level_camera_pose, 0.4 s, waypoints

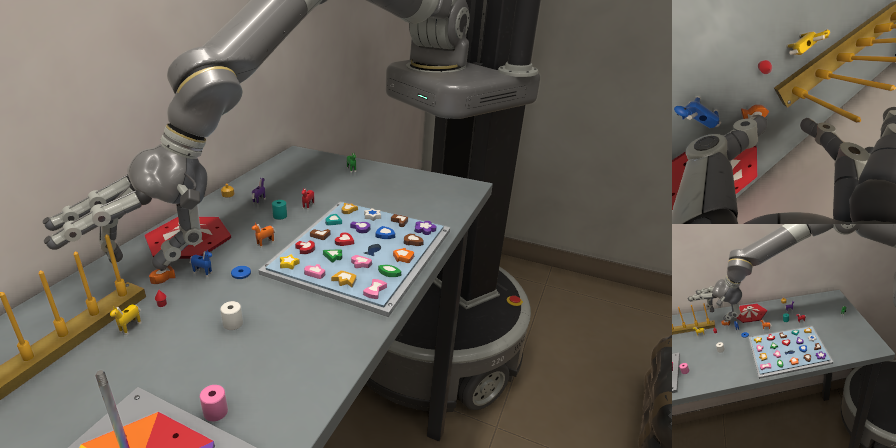R -311 423 673, -44 87 -21, -75 -49 -44, 46, tips 0 -36 176, 30 125 157, 0 33 178, -30 123 159. Base. Camera 1278, -1 49 87, 100 2 0
R422606418456587479425451456046t500500500i500500500m500500500r500500500 B500500500

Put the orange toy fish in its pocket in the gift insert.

R422601418457588478424452456050t500497501i500500501r500503497
